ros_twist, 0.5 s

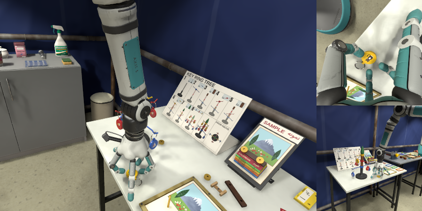R 552 89 780, 0 0 -100, 95 -30 0, 50, tips 0 -32 134, 109 -35 133, 19 27 134, -20 27 134, -112 -36 129. Base. Camera 268 -303 1291, 61 65 -45, 76 -64 11

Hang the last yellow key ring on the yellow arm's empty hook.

twist: {linear: {x: 0.000, y: 0.000, z: -0.042}, angular: {x: 0.00, y: 0.00, z: 0.00}}
gripper: {position: 0.040}
thumb: {thumb_x: 0.000, thumb_y: 0.009, thumb_z: -0.001}
index: {index_x: 0.000, index_y: 0.000, index_z: 0.000}
middle: {middle_x: -0.006, middle_y: -0.010, middle_z: -0.003}
ring: {ring_x: 0.007, ring_y: -0.009, ring_z: -0.002}
little: {little_x: 0.000, little_y: 0.000, little_z: 0.000}
cmd_vel: {linear: {x: 0.000, y: 0.000}, angular: {z: 0.000}}
